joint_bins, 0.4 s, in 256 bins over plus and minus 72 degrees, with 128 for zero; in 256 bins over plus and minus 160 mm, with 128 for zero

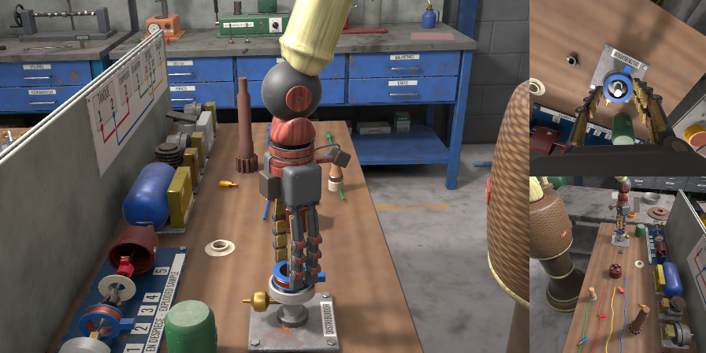R joints -30 29 40 89 -1 21 -14, 490 270 917, 1 0 -100, -71 71 -1, 62. Torso joints 400. Camera 278 955 1391, 32 -85 -41, -94 -33 -3

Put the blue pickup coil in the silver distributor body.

128 130 128 127 128 127 128 96 128
